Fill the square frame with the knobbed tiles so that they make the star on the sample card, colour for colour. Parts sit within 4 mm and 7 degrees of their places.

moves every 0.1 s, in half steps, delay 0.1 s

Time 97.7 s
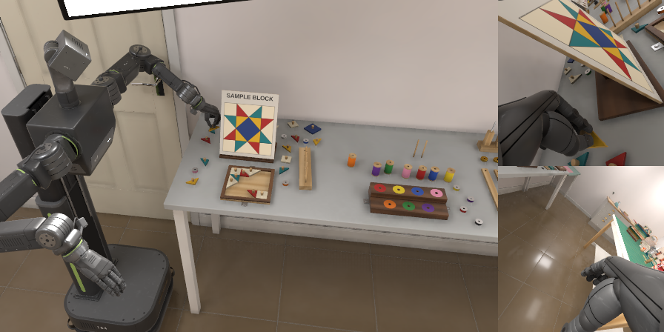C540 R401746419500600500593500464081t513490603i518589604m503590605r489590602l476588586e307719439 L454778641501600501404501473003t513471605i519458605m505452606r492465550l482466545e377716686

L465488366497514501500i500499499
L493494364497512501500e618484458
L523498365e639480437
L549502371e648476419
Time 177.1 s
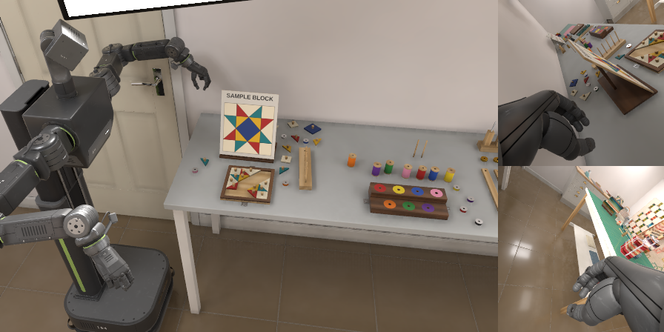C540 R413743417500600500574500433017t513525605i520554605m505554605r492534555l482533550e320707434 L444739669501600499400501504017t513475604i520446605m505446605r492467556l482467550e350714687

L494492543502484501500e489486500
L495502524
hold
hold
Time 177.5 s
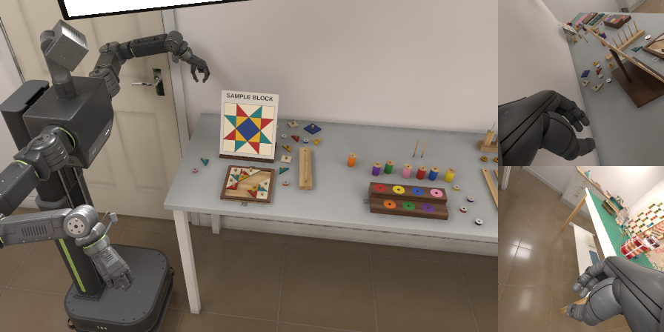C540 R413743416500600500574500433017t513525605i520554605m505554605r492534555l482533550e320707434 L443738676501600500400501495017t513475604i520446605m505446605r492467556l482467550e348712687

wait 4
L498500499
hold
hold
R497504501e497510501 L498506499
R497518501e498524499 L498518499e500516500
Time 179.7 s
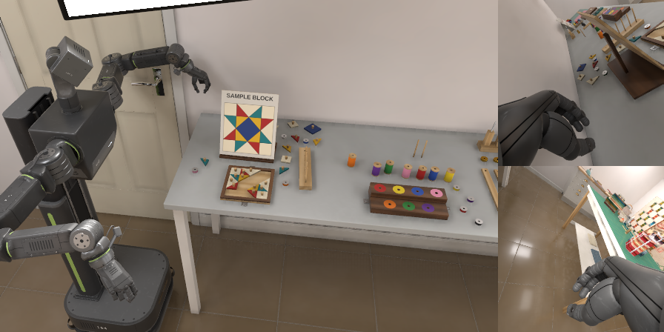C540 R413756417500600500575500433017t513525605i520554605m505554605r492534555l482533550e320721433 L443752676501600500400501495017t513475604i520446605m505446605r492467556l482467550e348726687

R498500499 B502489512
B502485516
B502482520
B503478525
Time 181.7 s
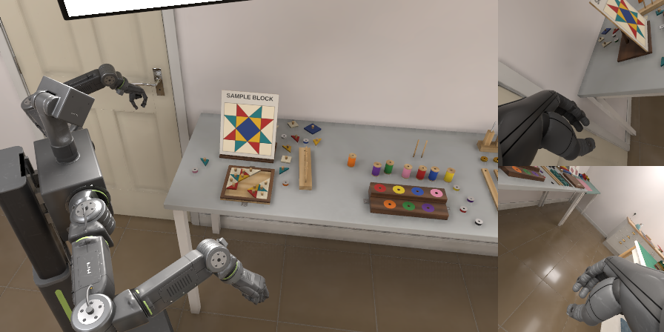C540 R506756415500600500600500492017t513525605i520554605m505554605r492534555l482533550e427721372 L375751640501600500423501436017t513475604i520446605m505446605r492467556l482467550e291726587

B513431579
B513430581
B514428582
B514427583
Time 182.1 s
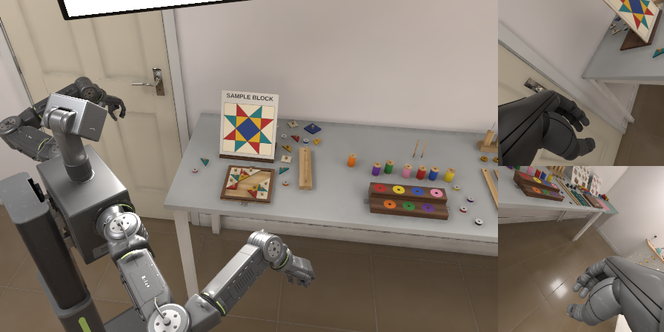C540 R538756429500600500599500515017t513525605i520554605m505554605r492534555l482533550e472721369 L357751618501600500440501420017t513475604i520446605m505446605r492467556l482467550e288726547

B514426584
B514426585
B515425586
B515424587
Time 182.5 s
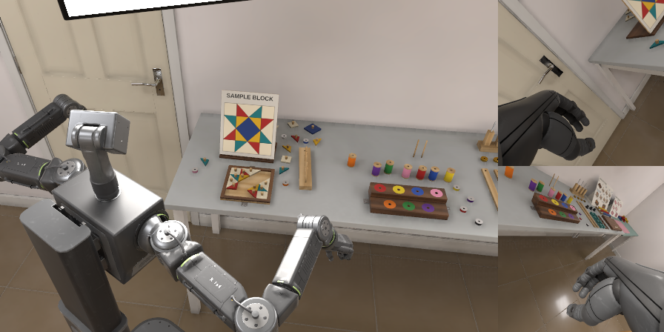C540 R567756452500600500592500539017t513525605i520554605m505554605r492534555l482533550e518721378 L345751590500600501462501408017t513475604i520446605m505446605r492467556l482467550e296726504

B515423587
B515424587
B515424587
B514424587
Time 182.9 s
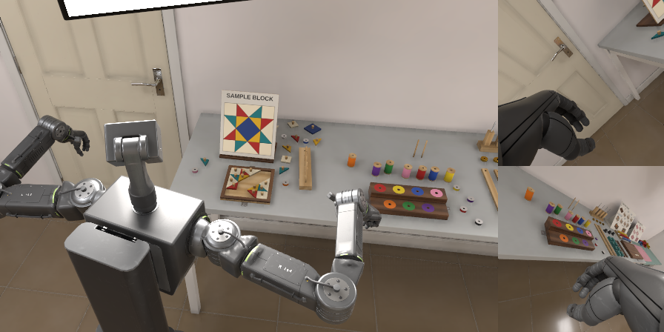C540 R590756482500600500579500561017t513525605i520554605m505554605r492534555l482533550e561721398 L341751559500600501487501401017t513475604i520446605m505446605r492467556l482467550e315726464

B514425586
B515425586
B515426585
B514427583
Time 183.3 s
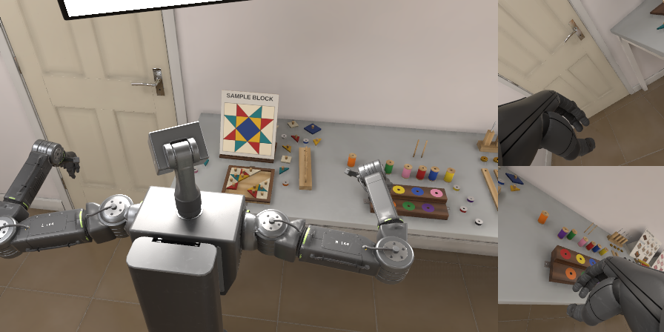C540 R604756517500600500561500579017t513525605i520554605m505554605r492534555l482533550e598721428 L343751528500600501512501401017t513475604i520446605m505446605r492467556l482467550e343726430

B513428582
B513429581
B513431579
B513433576
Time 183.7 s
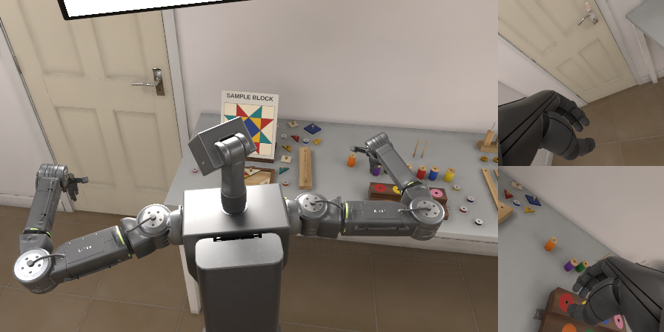C540 R609756552500600500540500591017t513525605i520554605m505554605r492534555l482533550e624721464 L353751501500600501536501407017t513475604i520446605m505446605r492467556l482467550e376726405

B512435574
B511437573
B511439570
B510441567
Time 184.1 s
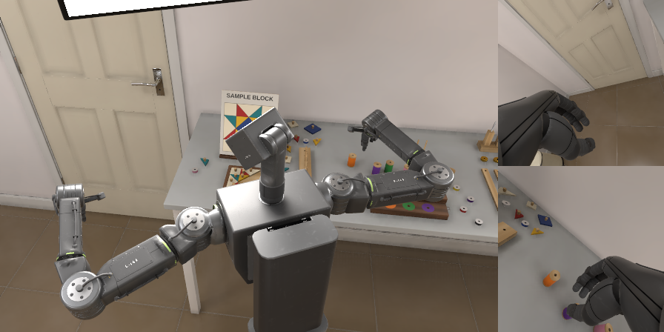C540 R606756585500600499520501598017t513525605i520554605m505554605r492534555l482533550e640721501 L368751479500600501555501417017t513475604i520446605m505446605r492467556l482467550e410726390

B510443564
B509445562
B509448559
B508452555
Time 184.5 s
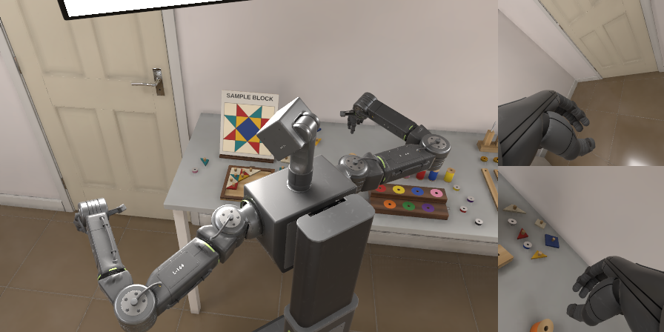C540 R599756611500600499501501600017t513525605i520554605m505554605r492534555l482533550e647721534 L384751463500600500570501428017t513475604i520446605m505446605r492467556l482467550e442726384

B508455552
B507458548
B506460545
B505464541
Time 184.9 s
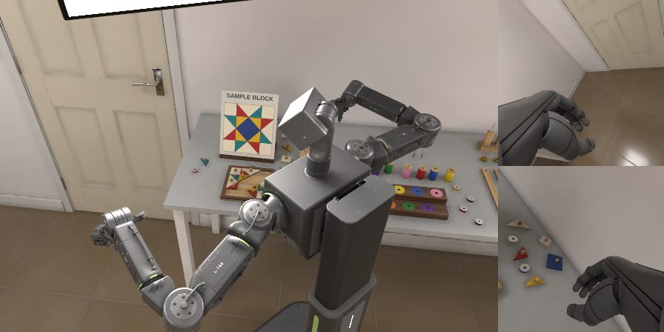C540 R589756631500600499486501599017t513525605i520554605m505554605r492534555l482533550e648721561 L398751453500600500580501439017t513475604i520446605m505446605r492467556l482467550e467726383

B505467537
B504471533
B503474529
B503478525
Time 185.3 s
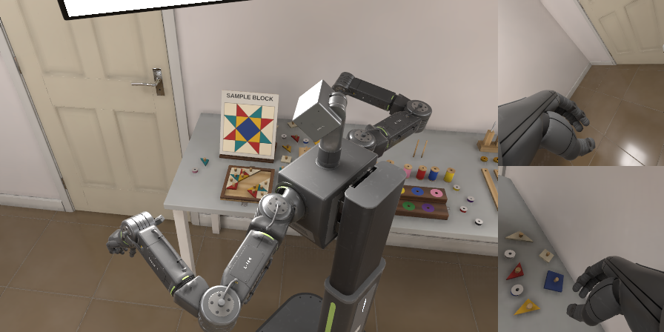C540 R580756644500600499475501597017t513525605i520554605m505554605r492534555l482533550e647721580 L410751447499600500586501448017t513475604i520446605m505446605r492467556l482467550e484726384

B503481521
B502485517
B501489513
B501493508
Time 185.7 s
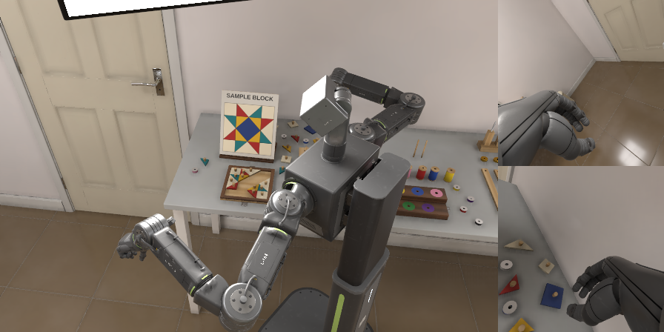C540 R575757651500600499470501595017t513525605i520554605m505554605r492534555l482533550e645721590 L416751444499600500588501453017t513475604i520446605m505446605r492467556l482467550e493726386

B501496504
hold
hold
hold
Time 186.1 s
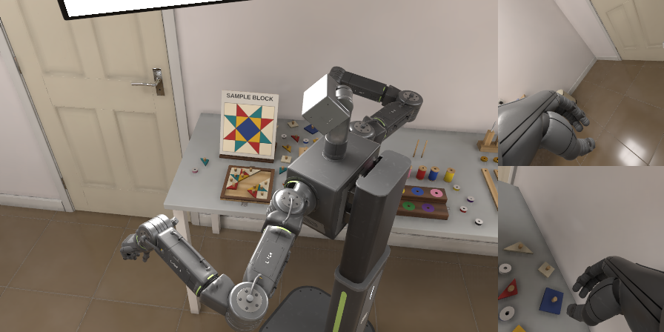C540 R573756653500600500469501595017t513525605i520554605m505554605r492534555l482533550e645721591 L417751443500600500589501454017t513475604i520446605m505446605r492467556l482467550e494726386

hold
hold
R502498500 L502496500
R502486500e500486500 L502486500e500486500
R502468500e500470500 L502468500e500470500
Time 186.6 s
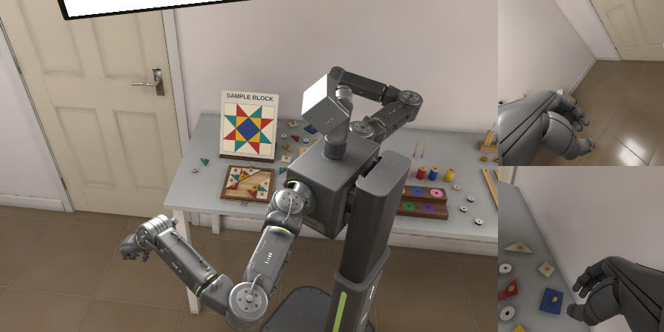C540 R574756652500600500469500595017t513525605i520554605m505554605r492534555l482533550e645721591 L417751443500600500589501454017t513475604i520446605m505446605r492467556l482467550e494725386

R502450498e500454500 L502450498e500454500
R502440498e500446500 L502440498e498446500
R500440498e498448500 L500440498e498448500
R500450500e500450500 L500452500e500450500
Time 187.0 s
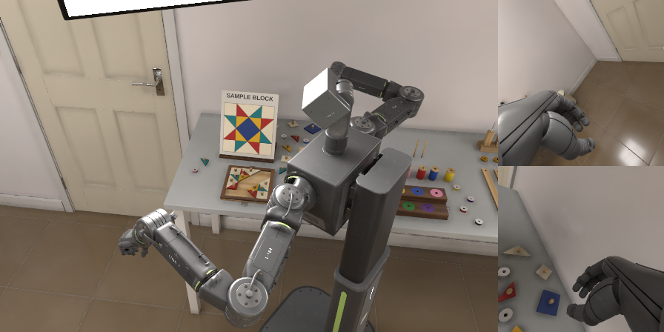C540 R574748652500600500469500595017t513525605i520554605m505554605r492534555l482533550e645713591 L417744443499600500589501454017t513475604i520446605m505446605r492467556l482467550e494718386

R500468500e500462500 L502470500e502462500
L502486500
hold
hold
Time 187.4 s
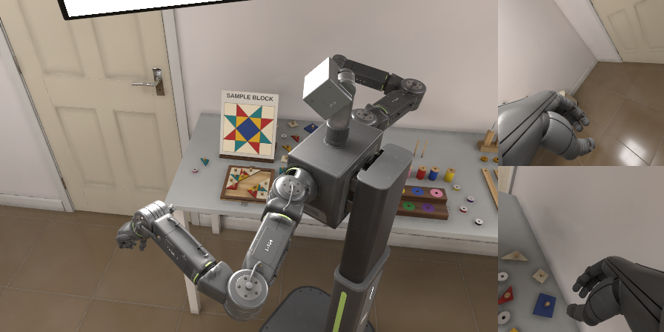C540 R573744652500600500469500595017t513525605i520554605m505554605r492534555l482533550e645708591 L417739443500600500589500454017t513475604i520446605m505446605r492467556l482467550e494713386

hold
E494500
E475500
E444500
E410500
